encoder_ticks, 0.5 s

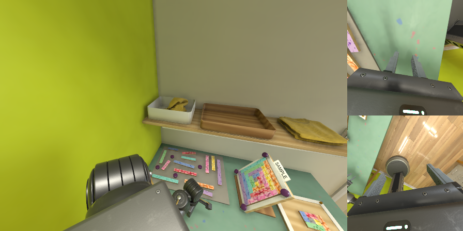R joints 120 41 -107 120 -82 21 167, 458 -280 454, 0 0 -100, 0 -100 0, 110. L joints -9 -7 20 114 -14 -103 -75, 335 315 68, 0 -1 -100, -92 -38 0, 35. Torso joints 926. Base. Head 61 28. Camera 95 79 851, 43 77 -47, 87 -49 0
3413,2517,827,3412,1121,2284,3946,110,1949,1966,2275,3343,1886,870,1199,35,926,0,0,2048,2741,2366

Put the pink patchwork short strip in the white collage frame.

3414,2518,827,3414,1120,2284,3947,110,2036,2025,2438,3250,2009,868,1291,35,926,0,0,2048,2740,2367
